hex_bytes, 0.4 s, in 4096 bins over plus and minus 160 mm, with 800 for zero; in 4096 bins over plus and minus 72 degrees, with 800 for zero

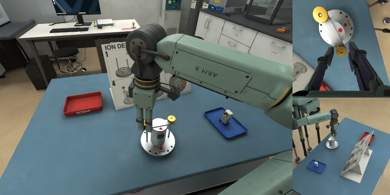R 2 352 303, 0 100 0, -26 0 -97, 36. Base. Head -9 40. Camera 489, 0 64 77, 100 0 0

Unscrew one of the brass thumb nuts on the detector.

7FF8028237FC803801B3F800800800800800
